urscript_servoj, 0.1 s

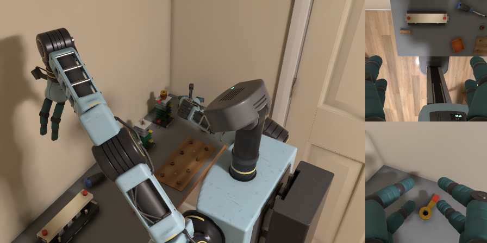R joints 21 33 1 65 -24 -58 159, 552 -647 57, 35 -80 -50, -92 -40 0, 30, tips 19 -23 131, 19 23 131, -19 23 131, -19 -23 131. L joints 144 2 -138 40 -26 111 -65, 506 118 514, 0 0 -100, 0 -100 0, 112, tips 19 66 131, 19 -66 131, -19 -66 131, -19 66 131. Torso joints 706. Base. Camera -214 786 1302, 38 -67 -64, -86 -51 3
servoj([0.3751, 0.5709, 0.0136, 1.1337, -0.4243, -1.0163, 2.7743]) # right
rq_move(187) # right
set_thumb([0.019, -0.023, 0.131]) # right
set_index([0.019, 0.023, 0.131]) # right
set_middle([-0.019, 0.023, 0.131]) # right
set_ring([-0.019, -0.023, 0.131]) # right
servoj([2.5179, 0.0349, -2.4124, 0.6984, -0.4555, 1.9296, -1.1278]) # left
rq_move(0) # left
set_thumb([0.019, 0.066, 0.131]) # left
set_index([0.019, -0.066, 0.131]) # left
set_middle([-0.019, -0.066, 0.131]) # left
set_ring([-0.019, 0.066, 0.131]) # left
set_torso([0.706])
set_base([0.000, 0.000, 0.0000])

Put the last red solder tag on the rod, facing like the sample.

servoj([0.3832, 0.5690, 0.0118, 1.1255, -0.4252, -1.0192, 2.7732]) # right
rq_move(188) # right
servoj([2.5165, 0.0348, -2.4126, 0.6970, -0.4556, 1.9300, -1.1286]) # left
set_base([0.000, 0.000, 0.0002])
